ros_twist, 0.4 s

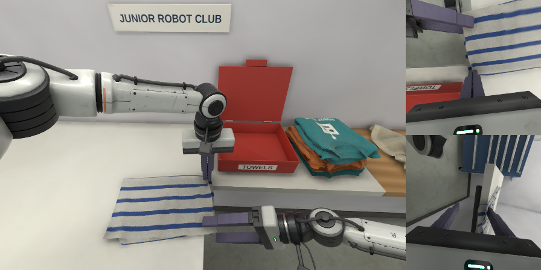R 351 -31 748, 13 91 -40, 6 40 92, 86. L 491 -13 802, 0 0 -100, -6 100 0, 2. Base. Head 0 40. Camera 155 0 1248, 76 0 -64, 0 -100 0

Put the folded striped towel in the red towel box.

right_twist: {linear: {x: 0.000, y: 0.000, z: 0.000}, angular: {x: 0.00, y: 0.00, z: 0.00}}
right_gripper: {position: 0.085}
left_twist: {linear: {x: -0.004, y: 0.000, z: 0.030}, angular: {x: 0.00, y: 0.00, z: 0.00}}
left_gripper: {position: 0.000}
cmd_vel: {linear: {x: 0.000, y: 0.000}, angular: {z: 0.000}}
head: {pan: 0.00, tilt: 0.00}
